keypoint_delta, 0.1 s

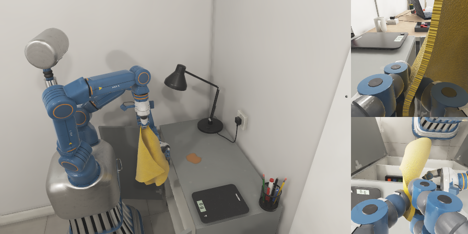R -161 613 928, -2 100 -6, -25 5 97, 0, tips 0 -9 117, 15 8 119, -17 7 119. L -84 889 1002, 42 16 -89, -91 0 -43, 0, tips 0 9 117, 16 -7 119, -17 -9 120. Camera 1760, -2 53 85, 100 4 0

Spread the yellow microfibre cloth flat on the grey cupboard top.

R507530478493495474490499472t500511492i499493496m502493497 L515485530480530500481530498t500488492i500506496m502508495
